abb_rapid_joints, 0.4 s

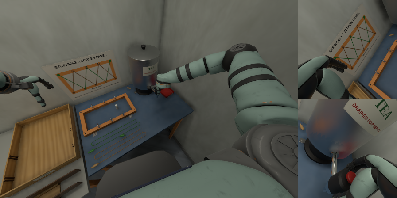R joints 87 57 -109 100 -153 65 -91, 536 -240 154, 0 1 -100, 94 -34 0, 49, tips 13 9 104, 20 70 105, 6 71 105. L joints 57 83 -40 121 94 -89 80, 468 291 357, 0 0 -100, -100 0 0, 81, tips 13 10 103, 18 -89 104, 3 -90 105. Torso joints 328. Head -17 49. Camera 92 -24 671, 59 -20 -78, -30 -95 1
T_ROB_R: MoveAbsJ [86.9,56.5,-108.7,100.0,-152.9,65.2,-90.8], vmax, fine, tool0;
T_ROB_R: g_MoveTo 49.0;
T_ROB_R: Set_thumb [12.8,8.6,104.4];
T_ROB_R: Set_index [20.4,69.6,105.3];
T_ROB_R: Set_middle [5.5,70.9,105.1];
T_ROB_L: MoveAbsJ [57.0,82.8,-40.2,121.1,94.1,-89.3,80.5], vmax, fine, tool0;
T_ROB_L: g_MoveTo 80.6;
T_ROB_L: Set_thumb [12.7,10.3,103.3];
T_ROB_L: Set_index [17.8,-89.0,104.3];
T_ROB_L: Set_middle [3.5,-89.5,105.2];
Set_torso [327.7];
Set_head [-17.4,48.9];

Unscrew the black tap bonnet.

T_ROB_R: MoveAbsJ [88.4,41.7,-106.6,83.2,-141.4,98.9,-72.9], vmax, fine, tool0;
T_ROB_R: g_MoveTo 48.9;
T_ROB_R: Set_thumb [13.2,8.3,104.4];
T_ROB_R: Set_index [20.3,70.1,105.3];
T_ROB_R: Set_middle [5.8,70.7,104.8];
T_ROB_L: MoveAbsJ [57.0,82.9,-40.1,121.2,94.2,-89.3,80.5], vmax, fine, tool0;
